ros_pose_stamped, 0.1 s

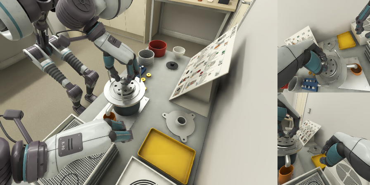R 857 -357 180, 15 46 -87, 69 58 43, 15, tips 21 40 153, 30 76 154, 6 75 154. L 746 -163 189, 1 0 -100, -93 -36 -1, 18, tips 21 -39 153, 34 -76 155, 9 -80 154. Base. Camera 978 -442 540, -31 55 -77, 86 50 1
right_pose: {position: {x: 0.8567, y: -0.3572, z: 0.1799}, orientation: {x: -0.382, y: -0.889, z: -0.249, w: 0.023}}
right_gripper: {position: 0.0148}
right_thumb: {thumb_x: 0.0214, thumb_y: 0.0403, thumb_z: 0.1534}
right_index: {index_x: 0.0297, index_y: 0.0755, index_z: 0.1542}
right_middle: {middle_x: 0.0060, middle_y: 0.0754, middle_z: 0.1541}
left_pose: {position: {x: 0.7458, y: -0.1630, z: 0.1892}, orientation: {x: -0.825, y: 0.566, z: -0.002, w: 0.002}}
left_gripper: {position: 0.0182}
left_thumb: {thumb_x: 0.0214, thumb_y: -0.0391, thumb_z: 0.1531}
left_index: {index_x: 0.0339, index_y: -0.0756, index_z: 0.1548}
left_middle: {middle_x: 0.0090, middle_y: -0.0800, middle_z: 0.1544}
base: {forward: 0.0000, left: 0.0000, turn_left: 0.000}

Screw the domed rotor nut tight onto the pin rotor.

right_pose: {position: {x: 0.8567, y: -0.3571, z: 0.1800}, orientation: {x: -0.382, y: -0.890, z: -0.249, w: 0.023}}
right_thumb: {thumb_x: 0.0216, thumb_y: 0.0403, thumb_z: 0.1534}
right_index: {index_x: 0.0297, index_y: 0.0755, index_z: 0.1539}
right_middle: {middle_x: 0.0060, middle_y: 0.0756, middle_z: 0.1544}
left_pose: {position: {x: 0.7459, y: -0.1629, z: 0.1893}, orientation: {x: -0.800, y: 0.600, z: -0.002, w: 0.002}}
left_gripper: {position: 0.0007}
left_thumb: {thumb_x: 0.0235, thumb_y: -0.0576, thumb_z: 0.1466}
left_index: {index_x: 0.0318, index_y: -0.0659, index_z: 0.1513}
left_middle: {middle_x: 0.0080, middle_y: -0.0684, middle_z: 0.1504}
base: {forward: 0.0000, left: -0.0001, turn_left: 0.000}
